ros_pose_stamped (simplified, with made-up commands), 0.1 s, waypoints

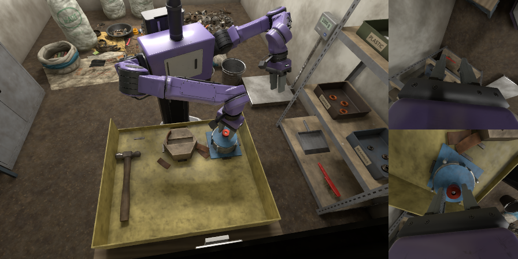R 515 11 102, 0 0 -100, -93 -36 0, 41. L 457 296 188, 42 5 -91, -91 6 -42, 35. Base. Camera 835 -302 756, -50 25 -83, 45 89 0
right_pose: {position: {x: 0.5151, y: 0.0110, z: 0.1025}, orientation: {x: -0.826, y: 0.564, z: 0.001, w: 0.002}}
right_gripper: {position: 0.0405}
left_pose: {position: {x: 0.4573, y: 0.2963, z: 0.1876}, orientation: {x: -0.673, y: 0.707, z: -0.128, w: 0.175}}
left_gripper: {position: 0.0354}
base: {forward: 0.0000, left: 0.0000, turn_left: 0.000}

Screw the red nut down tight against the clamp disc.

right_pose: {position: {x: 0.5151, y: 0.0113, z: 0.1016}, orientation: {x: -0.917, y: 0.398, z: 0.001, w: 0.002}}
left_pose: {position: {x: 0.4570, y: 0.2962, z: 0.1875}, orientation: {x: -0.674, y: 0.707, z: -0.125, w: 0.173}}
